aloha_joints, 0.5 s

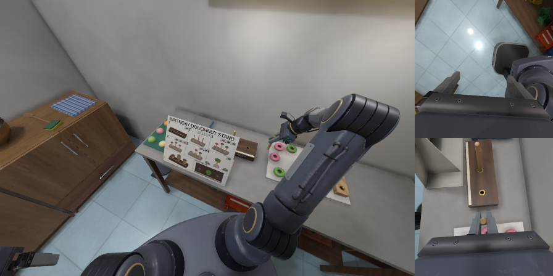R joints 35 25 -18 86 26 64 64, 420 -482 958, 31 39 -87, 79 -62 0, 11. L joints -13 -43 -27 121 -38 94 -12, 141 401 1086, 0 0 -100, 0 -100 0, 110. Torso joints 520. Base. Camera 46 -21 1531, 63 -17 -75, -26 -96 0
[-0.226, -0.746, -0.468, 2.111, -0.662, 1.646, -0.213, 1.00, 0.609, 0.434, -0.307, 1.499, 0.461, 1.120, 1.115, 0.10, 0.520, 0.000, 0.000, 0.000]

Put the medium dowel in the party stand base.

[-0.226, -0.746, -0.468, 2.111, -0.661, 1.646, -0.213, 1.00, 0.447, 0.530, -0.230, 1.471, 0.393, 1.099, 1.126, 0.00, 0.520, 0.000, 0.000, 0.000]
